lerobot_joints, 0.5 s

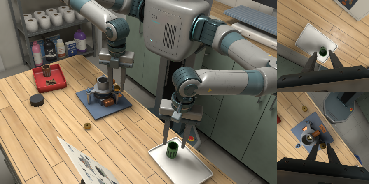R joints 113 9 -102 98 -69 80 55, 532 58 101, 0 0 -100, -51 86 0, 35. L joints 101 58 -93 98 97 -96 68, 602 393 76, -1 0 -100, 46 -89 0, 52. Torso joints 618. Camera 1188 658 777, -63 -47 -62, -63 78 5
{"right_j1.pos": 112.6, "right_j2.pos": 8.6, "right_j3.pos": -101.6, "right_j4.pos": 98.1, "right_j5.pos": -68.8, "right_j6.pos": 79.6, "right_j7.pos": 54.8, "right_grip.pos": 28, "left_j1.pos": 101.3, "left_j2.pos": 57.6, "left_j3.pos": -93.2, "left_j4.pos": 97.9, "left_j5.pos": 97.0, "left_j6.pos": -95.5, "left_j7.pos": 67.8, "left_grip.pos": 40, "t1.pos": 618.2}

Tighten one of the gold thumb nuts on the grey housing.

{"right_j1.pos": 106.6, "right_j2.pos": 9.4, "right_j3.pos": -93.9, "right_j4.pos": 98.3, "right_j5.pos": -74.3, "right_j6.pos": 86.7, "right_j7.pos": -17.8, "right_grip.pos": 28, "left_j1.pos": 101.4, "left_j2.pos": 57.6, "left_j3.pos": -93.2, "left_j4.pos": 97.8, "left_j5.pos": 97.0, "left_j6.pos": -95.6, "left_j7.pos": 67.8, "left_grip.pos": 40, "t1.pos": 617.8}
